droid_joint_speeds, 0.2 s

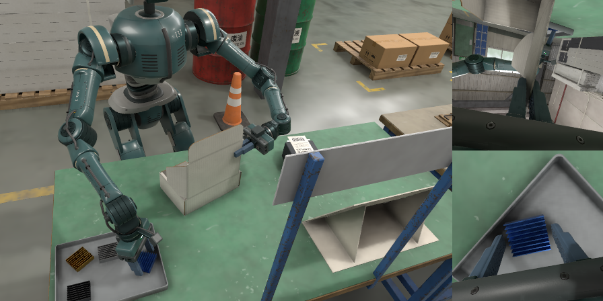R joints 61 34 -52 43 67 -76 -38, 621 -373 800, 17 13 -98, 62 -78 0, 69. L joints 56 32 -62 73 139 -57 94, 537 18 962, -1 -98 -17, 100 -2 3, 7. Torso joints 379. Base. Camera 1131 -572 1679, -56 51 -65, 62 78 9

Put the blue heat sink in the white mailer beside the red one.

[-0.01, 0.00, 0.00, 0.02, 0.00, 0.00, 0.02, 0.56, 0.00, 0.00, 0.00, 0.00, 0.00, 0.00, 0.00, 1.00, 0.000, 0.000, 0.000, 0.00]
